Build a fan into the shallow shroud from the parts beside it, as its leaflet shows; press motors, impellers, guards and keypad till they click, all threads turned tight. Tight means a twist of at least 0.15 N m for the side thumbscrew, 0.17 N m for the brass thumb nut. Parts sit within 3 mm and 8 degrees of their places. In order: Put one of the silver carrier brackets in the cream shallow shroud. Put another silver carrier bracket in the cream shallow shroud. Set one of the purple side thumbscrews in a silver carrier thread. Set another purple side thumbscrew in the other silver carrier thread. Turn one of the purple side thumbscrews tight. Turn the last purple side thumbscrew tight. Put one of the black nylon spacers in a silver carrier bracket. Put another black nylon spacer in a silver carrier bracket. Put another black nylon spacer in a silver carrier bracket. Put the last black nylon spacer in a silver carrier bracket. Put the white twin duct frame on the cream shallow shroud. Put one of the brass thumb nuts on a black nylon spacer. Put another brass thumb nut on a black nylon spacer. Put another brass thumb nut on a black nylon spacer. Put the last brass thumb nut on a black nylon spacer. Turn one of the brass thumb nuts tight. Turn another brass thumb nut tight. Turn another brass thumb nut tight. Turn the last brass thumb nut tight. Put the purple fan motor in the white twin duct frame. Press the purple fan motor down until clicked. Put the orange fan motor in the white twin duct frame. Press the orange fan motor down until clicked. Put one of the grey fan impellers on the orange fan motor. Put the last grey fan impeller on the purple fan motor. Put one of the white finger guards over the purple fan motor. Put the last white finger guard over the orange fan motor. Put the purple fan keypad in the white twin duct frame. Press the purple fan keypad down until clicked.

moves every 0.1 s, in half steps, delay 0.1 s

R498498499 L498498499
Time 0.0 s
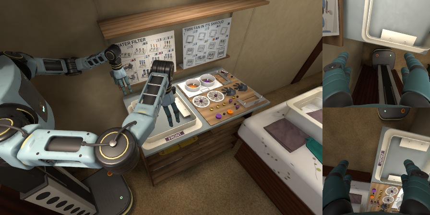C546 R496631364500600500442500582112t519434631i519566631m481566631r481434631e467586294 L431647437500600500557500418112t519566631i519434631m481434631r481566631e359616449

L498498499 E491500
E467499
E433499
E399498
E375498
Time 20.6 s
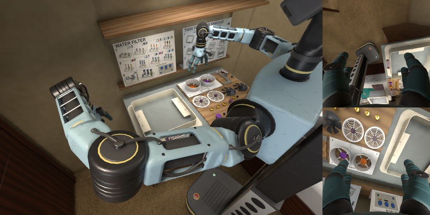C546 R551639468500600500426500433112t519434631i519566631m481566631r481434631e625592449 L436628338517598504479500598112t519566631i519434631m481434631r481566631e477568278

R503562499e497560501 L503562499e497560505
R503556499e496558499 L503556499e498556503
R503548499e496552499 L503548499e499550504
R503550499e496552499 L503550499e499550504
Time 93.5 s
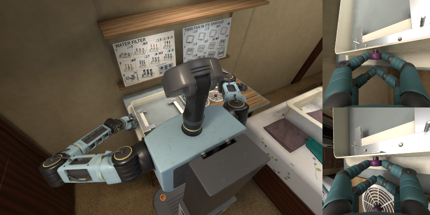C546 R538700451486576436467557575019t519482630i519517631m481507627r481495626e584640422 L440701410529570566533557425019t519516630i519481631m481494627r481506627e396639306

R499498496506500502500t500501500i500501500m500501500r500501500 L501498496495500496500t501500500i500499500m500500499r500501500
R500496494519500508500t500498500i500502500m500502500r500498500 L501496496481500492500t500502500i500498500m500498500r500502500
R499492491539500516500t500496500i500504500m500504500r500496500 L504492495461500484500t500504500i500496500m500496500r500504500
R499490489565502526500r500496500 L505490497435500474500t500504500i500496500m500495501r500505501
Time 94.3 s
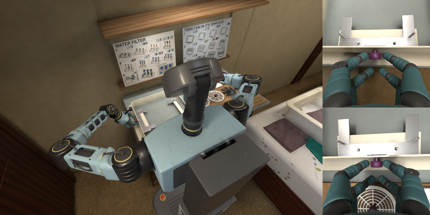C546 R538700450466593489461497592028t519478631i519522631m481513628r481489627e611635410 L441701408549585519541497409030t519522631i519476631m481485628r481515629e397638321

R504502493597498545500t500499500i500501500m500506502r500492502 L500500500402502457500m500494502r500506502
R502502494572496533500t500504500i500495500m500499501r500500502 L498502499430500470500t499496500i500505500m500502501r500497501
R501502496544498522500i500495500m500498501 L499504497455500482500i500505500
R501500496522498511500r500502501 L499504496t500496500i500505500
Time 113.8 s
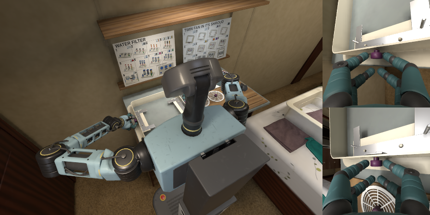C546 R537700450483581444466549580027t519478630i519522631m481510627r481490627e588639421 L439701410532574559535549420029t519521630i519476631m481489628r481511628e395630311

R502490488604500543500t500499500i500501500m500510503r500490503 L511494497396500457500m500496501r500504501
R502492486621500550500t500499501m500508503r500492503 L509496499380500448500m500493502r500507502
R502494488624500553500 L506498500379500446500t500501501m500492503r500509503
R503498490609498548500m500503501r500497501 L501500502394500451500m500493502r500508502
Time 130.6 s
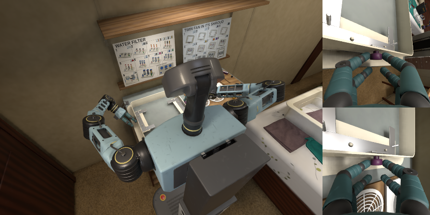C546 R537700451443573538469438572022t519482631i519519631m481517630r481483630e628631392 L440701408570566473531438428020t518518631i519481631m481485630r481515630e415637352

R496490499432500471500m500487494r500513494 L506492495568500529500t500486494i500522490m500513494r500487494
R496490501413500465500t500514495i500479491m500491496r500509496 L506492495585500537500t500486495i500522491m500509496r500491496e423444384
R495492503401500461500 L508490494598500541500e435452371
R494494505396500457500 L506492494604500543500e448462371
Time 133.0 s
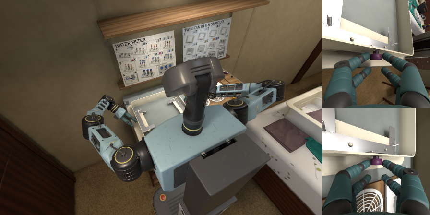C546 R537700451443572539469437571023t518481631i519520631m481519631r481481631e628631392 L440701408570566472531437429023t518519631i519480631m481482631r481518631e415637353

R497494495473502487500t500507498i500488496m500489496r500511496 L502498494527500513500t500493497i500514495m500512495r500488495
R497492497452502479500t500511495i500480492m500482492r500518492 L504496495548500521500t500489495i500522491m500518492r500482492
R494492498432500471500t500513494m500484492r500516492 L506492495568500529500e424440406
R494490500414500465500t500514495i500479492m500488495r500512495e424512592 L506490495586500535500t500488496i500522491m500510496r500490496
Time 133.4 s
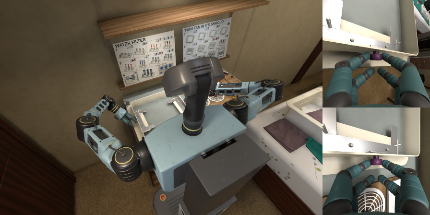C546 R537700451449582526466453581019t518483630i519518630m481506627r481494627e625632397 L441701408564575484535453419019t518517630i519482631m481494627r481506627e406631343

R495492503401498461500e393510609 L506490494598500541500
R497494503398498458500 L502492494604502543500
R496498505400498459500i500479491 L492496493602502542500
R497500503411500462500 L487498494592502535500e473508398
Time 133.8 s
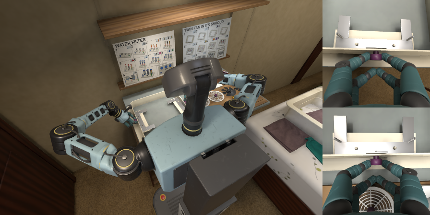C546 R537700451467593483461503592018t518483630i519518631m481506627r481494627e612633410 L441701409546586523540503409019t518516630i519482631m481494627r481506627e398625327

R499504502426500469500t500512496i500481493m500493497r500507497 L489498496575502527500e484522424
R502502501448500478500t500511496i500483493m500494497r500506497 L494500498555502519500
R502502501469500484500t500510496i500484494m500495498r500505498 L505500497534502512500
R504500499486500491500t500509497i500485495m500496499r500504499 L507500496
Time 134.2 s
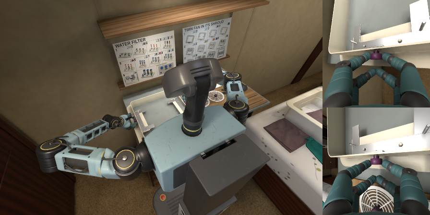C546 R537700451483579441465551579019t518483631i519518631m481506627r481494627e588638421 L439701410531574560534551421019t519517630i519483631m481494627r481506627e395627313

Ri500486495m500497499r500503499 L507500496508500502500
R504500499t500508497
Ri500488496m500499499r500501499
Rt500507498i500489497 L503500499
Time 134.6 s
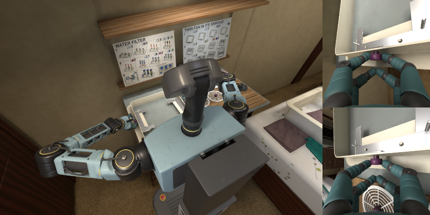C546 R537700451486576436467557575019t519483631i519518631m481506628r481494628e584639422 L440701410529569566533557425019t518517630i519482631m481494627r481506627e395629311

Rm500500499r500500499
Rt500506498i500491497m500499499r500501499 Lt500491497i500516494m500506497r500494497
R499500496504500501500t500502499i500497499m500499500r500501500 L499498497496500499500t500497499i500506498m500502499r500498499
R495498494511500504500t500499500i500501500m500501501r500499501 L497496497489500496500t500501500i500499500m500499500r500501500
R494494492528500511500t500497500i500503500m500503501r500497501 L499492497472498489500t500503500i500497500m500497500r500503500e504480522
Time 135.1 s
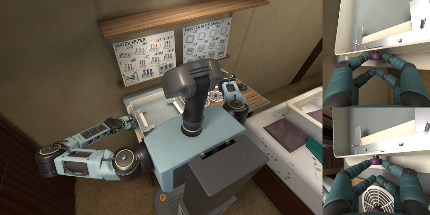C546 R537700451486577437467556576021t519482631i519519631m481507628r481493628e584639422 L440701410530570565533557424020t518518630i519482631m481494627r481507627e395629311

R494492492550500522500t500495500i500505500m500505500r500495500 L505490497450498480500t500504500i500495500m500495500r500505500e507484544
R497490489580500533500t500494500i500506500m500511502r500489502 L507492498420500467500t500503500
R500490487604502544500t500498500i500503500m500511502r500489502 L509494499395500455500t500502500i500498500
R502494486620500552500i500501500m500510502r500490502 L508496500380500446500t500499500m500493502r500507502
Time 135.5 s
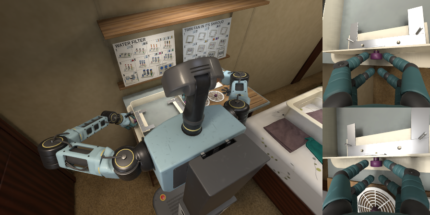C546 R536700450476590464462525589031t519476631i519524631m481514629r481486629e598635418 L439701409538583541539525412029t518522630i519477631m481489627r481511627e396626317

R504496489624500553500i500499500 L506496502379500444500t500500501m500491503r500509503
R503498490609498548500r500496501 L500498500394500451500m500491503r500509503
R502498494586498539500t500505500i500495500m500496501r500504501 L498502499416500461500t500496500i500505499m500499502r500500502
R502500494556496528500i500495500m500496500r500504500 L497504497443500476500t500495500i500505500r500498501
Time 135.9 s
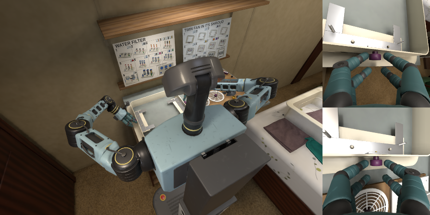C546 R536700451450583525465454582030t519477631i519523631m481522631r481478631e623631398 L440700408564575486536454419029t518522631i519477631m481481630r481519630e405632341

R501502496533498516500t500505500i500495500m500496500r500505500 L499504497466500487500t500495500i500505500m500503501
R501502496512498508500t500501500i500499500m500499500r500501500 L499504496487500496500t500498499i500504499m500502499r500498499
R499498496498500499500t500505498i500491497m500492497r500508497 L500502494501500503500t500494497i500512495m500509496r500491496
R499496496481500492500t500510496i500483493m500484494r500515494 L502500494520500510500t500489495i500519492m500516493r500484493
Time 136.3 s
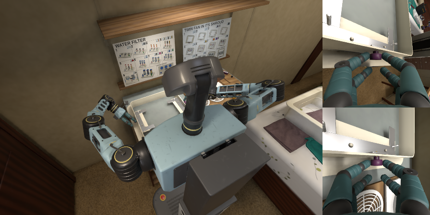C546 R536700451442572539470436571023t519481631i519520631m481518631r481483631e628631392 L440701408570565472530437429022t518518631i519480631m481484630r481516630e415639352

R497492497463500484500t500513495i500478491m500481492r500520492 L502496494536500518500t500489495i500520492m500516493r500484493e445458447
R496492499441500475500r500514494 L504494495559500526500t500488496i500521492m500512495r500488495
R494490498422500468500t500514495i500479492m500491496r500510496 L506492495578500532500m500508497r500492497
R496490501407500461500e408508601 L506492494593500539500
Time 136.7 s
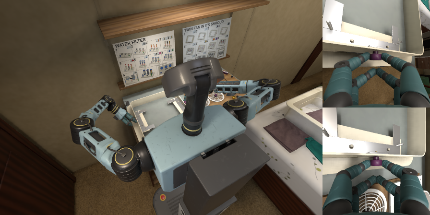C546 R537700451451584522465458584019t519482630i519518630m481506627r481494627e625632396 L440701408562577488536458417019t518516630i519481631m481494626r481506626e408633345

R495492503398500458500 L506492494602500542500i500522491
R496496505398500458500 L504494495604500543500
R498500506404500460500 L499494498599502539500e471486397
R499502504418500466500 L496496499584502532500
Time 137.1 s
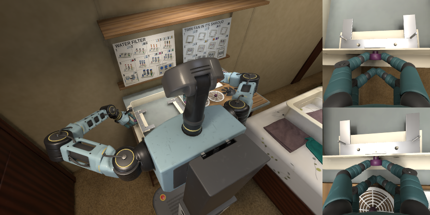C546 R537700450472591469462519590019t519483630i519518631m481506627r481495627e608634412 L440701409540584535540519410019t518516630i519481631m481494627r481506627e397626323

R501502502437500474500t500510497i500484495m500493497r500507497 L496498499566502524500t500492497i500517494m500506497r500494497
R502502501460500481500t500503499i500495498m500498499r500502499 L501500498543502515500t500497499i500505498m500502499r500498499
R502502499478500489500t500499500i500501500m500501500r500499500 L503500497525502508500t500500499i500498500m500499500r500501500
R501500496493500496500t500497500i500503500m500503500r500497500 L501498496508500502500t500502500i500496500m500497500r500503500
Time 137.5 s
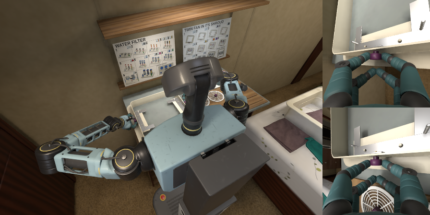C546 R537700451485577438467555577021t519482631i519519631m481507627r481494628e587638421 L439701410530571563533555423021t518517630i519481631m481493627r481506627e395627312

R499498496508500502500t500495500i500504500m500505500r500495500 L499496498495500496500t500504500i500495500m500495500r500505500
R497494495528500511500m500504500r500496500 L503494499474498490500m500496500r500504500e506488523
R498492493550500520500t500499500m500504501r500496501 L507492498450500480500t500502500i500500499m500496501r500504501
R501490490580500533500m500508502r500491502 L511494497420500467500i500501500m500492502r500508502
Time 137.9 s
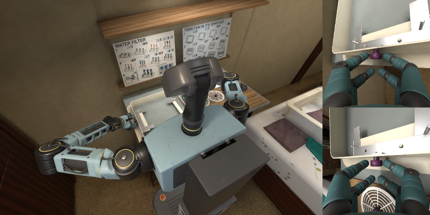C546 R536700450484581444466549580029t519477631i519522631m481511627r481490628e587638421 L439700410531574559535549420029t518521630i519476631m481489627r481511627e395627312

R502490488604500543500m500509503r500490503 L511494497395500455500t500501500m500491503r500509503
R502492488621500550500t500499500m500508502r500491502 L509496499380500446500t500501501m500491503r500509503
R504496489624500553500t500499500m500506501r500494501 L506496502379500444500t500501501m500494502r500506502
R503498490609498548500m500504501r500496501 L501500502394500451500
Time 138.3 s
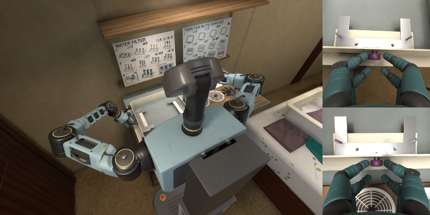C546 R536700450463593497461488591029t519477631i519523631m481520630r481480630e613633409 L440701408552585511540487409030t518522631i519477631m481480630r481520630e399626328

R502500492586496539500t500504500i500495500m500497501r500503501 L499502502416500461500t500495500i500505500m500504501r500497501
R502502494556496528500m500497501 L498504499443500474500m500504500
R501502496533498516500t500504500m500496500 L497504495467500486500t500495500i500505500m500505500r500496500
R501500496512498508500t500500501i500499500m500499500r500501500 L500504494487500496500t500499499i500503499m500503499r500498499
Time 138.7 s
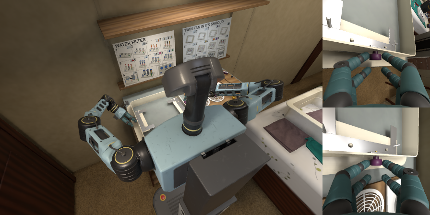C546 R537700451444574537468440573023t519480631i519520631m481519631r481481631e627631393 L440700408570567474531439427023t518518631i519479631m481482631r481519631e412636350

R499498496498500499500t500504498i500492497m500492497r500508497 L500502494501500503500t500495498i500510497m500509497r500492497
R497496495481500492500t500510496i500484494m500485494r500515494 L502498494520500510500t500490496i500518493m500515493r500484493
R497492495465500485500t500513495i500479492m500481492r500519492 L503496497536500518500t500489495i500521491m500517492r500483492e449456449
R497490497443500476500i500480492 L504494495559500526500i500520492r500488495
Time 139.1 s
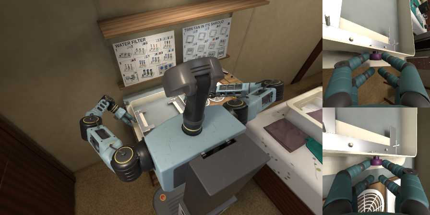C546 R537701451445575535468442575020t519482630i519518630m481509628r481491628e628631392 L440701408568569476532442426020t518516630i519481631m481493627r481508627e413637351

R496490499422500468500t500513495i500479491r500509496e437506581 L506492495577500534500t500488496i500522492m500509497r500491497
R496490501405500462500 L506490494593500539500
R495492503398500458500 L506490494602500542500
R496496505398500458500t500512496 L498494493604502543500
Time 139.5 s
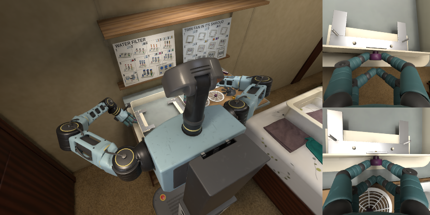C546 R537700451461592497461487591019t519483630i519518631m481506626r481494627e619632403 L440701408552585510540486410019t518516630i519481631m481494627r481506627e402628335

R498498506404500460500 L489496495599502539500
R499500504418500466500 L487496496582502532500
R501502502437500474500 L490498497566502524500t500489496i500518492m500506497r500494497
R504502501460500481500 L501500498543502515500t500490497i500516494m500504498r500496498
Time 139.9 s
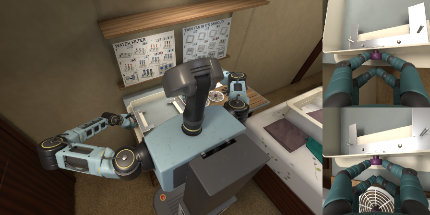C546 R537700450481583448464544582019t519483630i519518631m481506626r481494627e595636419 L439701409533577555536543417019t519517631i519482631m481494627r481506627e395626316

R506502500478500489500 L509500497527502508500t500491497i500514494m500503498r500497498
L509500497t500492497i500513495m500502499r500498499
Li500512495m500501499r500499499
R504500499501500498500 Li500513495m500502499r500498499
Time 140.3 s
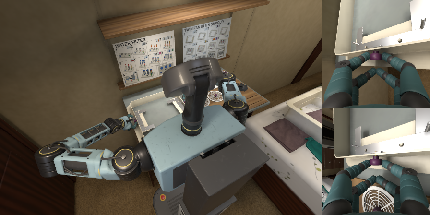C546 R537700450486576436467557575019t519483630i519518631m481506626r481494627e584639422 L439701410529569566533557425020t519517631i519481631m481494627r481507627e395629311

L503500499t500491497i500515494m500504498r500496498
Lt500489496i500518493m500506497r500494497
Lm500507497r500493497
hold
R501498498502500501500t500506498i500489496m500496498r500504498 L499498497498500499500t500494499i500510497m500503499r500497499
R497496497505500504500t501500500i500501500m500499500r500499500 L497496497494500498500t500501500i500499500m500499500r500501500
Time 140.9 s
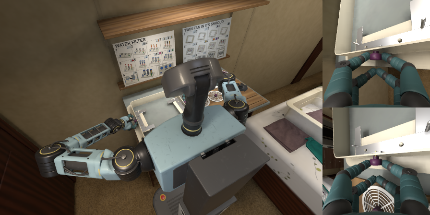C546 R537700450487576437468557575019t519483630i519518630m481506626r481494627e583639422 L440701410529569566533557425019t519517630i519481631m481494627r481506627e395629311

R495496494519500508500t500498500i500502500m500502500r500498500 L499492498481498494500t500502500i500498500m500498500r500502500
R496492493539500516500t500496500i500504500m500504500r500496500 L505490497462498486500t500504500i500496500m500496500r500504500e506478535
R499490491565500526500m500504500 L509490499435498474500t500505500i500495500m500490502r500509502
R500490487593500539500t500499500 L511494499407500461500t500505500i500498500m500488503r500511503
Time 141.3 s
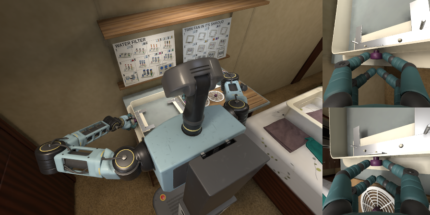C546 R536700450484581444466549580024t519480630i519521631m481508627r481492627e589637421 L439701409531574559535549420025t519520631i519479631m481492627r481509627e395626313

R502492486613500547500m500506502r500493502 L511496499386500450500t500502500m500489503r500510503
R504494489624500553500t500499500m500508503r500491503 L506496500377500443500m500492502r500507502
R504496489616500550500m500509503r500490503 L502496501385500446500t500499500r500505501
R502500492597498545500m500508502r500492502 L498500499403500454500
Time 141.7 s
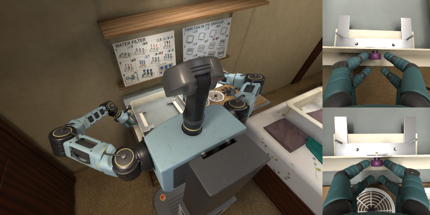C546 R536700450463593497461487591028t519479630i519522631m481514628r481486628e616632406 L440701408551585510540487409031t519524631i519477631m481480630r481520630e400627332

R502502494571496534500t500503501i500496501m500499502r500501502 L499504498430500468500t500495500i500506500m500504500r500496500
R501504496544496522500i500496500m500498501r500502501 L499506498455500482500
R501502496522498511500t500504501i500495501m500497501r500503501 L499504496t500495500i500501500
R500500494505500504500t500502500i500497500m500499500r500502500 L500502494494500500500t500499500i500503499m500501500r500499500
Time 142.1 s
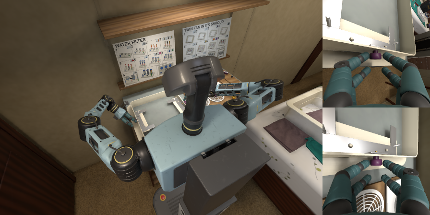C546 R536700451444574537468439573024t519480631i519520631m481518631r481482631e627631393 L440701408569567474531439427024t519520631i519479632m481481631r481519631e414637351

R499496496490500497500t500505498i500491497m500492497r500508497 L500500494511500505500t500496499i500510497m500507498r500493498
R497494495473500487500t500510496i500483493m500485494r500516494 L501498496527500513500t500491496i500518493m500514494r500486494e459464462
R497492497452500479500t500513494i500478490m500481491r500519491 L503494497548500521500t500488495i500522491m500518492r500482492
R497490497432500471500m500487494r500513494 L506492495568500529500
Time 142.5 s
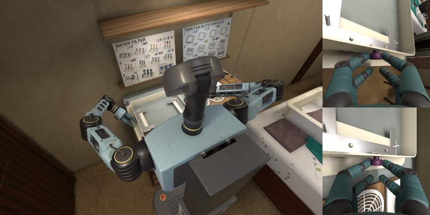C546 R536700451444575535468441575020t519482631i519518631m481511629r481489629e627631393 L440701408568569476532442425020t519517630i519481631m481488629r481512629e412636350

R496490499414500465500t500514495i500478491m500490496r500510496e424506592 L506490494585500537500t500488496i500523491m500509497r500491497
R496492501401500461500 L506490494600500541500r500492497
R496494505398500458500 L504492495604500543500
R496498505398500458500 L497494497603500540500m500508496
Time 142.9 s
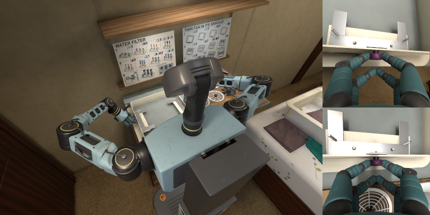C546 R537700450461592497461486591018t519483630i519517631m481506627r481494627e617632405 L440701408552585510540486409019t519516630i519482631m481494627r481506627e400627332

R496500505411500462500 L492496498592502535500
R499502504428500469500t500512495i500481492m500492496r500508496 L492498500575502527500
R501502502448500478500t500506498i500490497m500496498r500504498 L497500497555502519500t500493498i500511496m500504498r500496498
R502502501469500486500t499500500i500499500m500499500r500501500 L504500495534502512500t500499500i500499500m500500501r500499500
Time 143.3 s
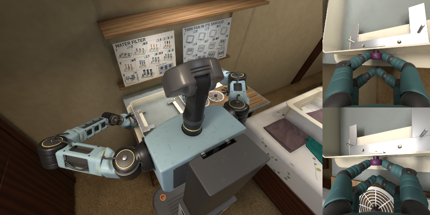C546 R537700451481583448464544583018t519483631i519517631m481506627r481494628e593636420 L439701410533577555536543417019t519517630i519483631m481494627r481506627e395625315

R502500499t500498500i500502500m500502500r500498500 L506498494t500502500i500497500m500498500r500502500
R501498496501500498500t500496500i500504500m500504500r500496500 L506498495502500501500t500504500i500496500m500496500r500504500
R502496494519500506500t500495500i500505500m500510501r500489501 L505496497483498493500t500506500i500496499m500490501r500510501
R500494494540500514500i500505499m500512502r500488502 L507492498461498484500i500497499m500488502r500512502
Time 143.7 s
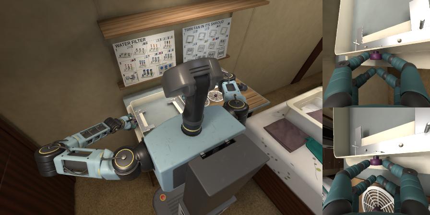C546 R537700450486576437467557576024t519480631i519520631m481508628r481492628e584638422 L439701409529570565533557424024t519519631i519479632m481492627r481508627e395628311

R500492492565500526500t500499500i500502500m500511503r500489503 L508492500435498474500t500502500i500499500m500489503r500511503e513478567
R499490489593500539500r500493502 L510494501407500461500
R500492487613500547500m500505501r500495501 L509496499388502451500m500495502r500505502
R502494486624500553500m500503501 L506496500377502443500m500497501
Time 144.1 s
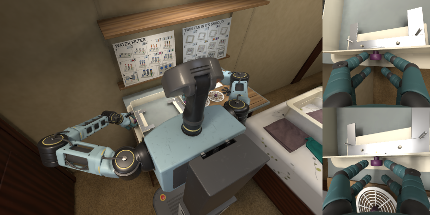C546 R536700450476590464462525589031t519477631i519524631m481520630r481480631e602634416 L440701409538583541539526412031t519523631i519477631m481480630r481520630e396624320

R504496489616500550500 L502496499385500446500
R504500493599498545500 L500500500403500455500
R502500494571496534500t500505500i500495500m500495500r500504500 L499504498428500467500t500496500i500506499m500505500r500495500
R502502494544496522500 L499506497456500480500
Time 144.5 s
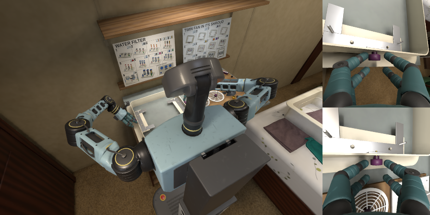C546 R537700451451583525465455582030t519477631i519523631m481523631r481477631e625632396 L440700408564576486535454418031t519523631i519476632m481478631r481523631e407632344

R501500496522498511500t500505500i500495500m500495500r500504500 L499504496t500496500i500501499m500505500r500495500
R499500496505500504500t500501500i500496500m500496500r500504500 L500502494494500500500t500496500m500503500r500497500
R499496496490500497500t500504498i500492497m500493497r500506498 L500500494508500507500t500498500i500506499m500504499r500496499
R497494495474500490500t500509496i500484494m500486494r500513495 L502498494525500514500t500494498i500515496m500511496r500489496e461468463
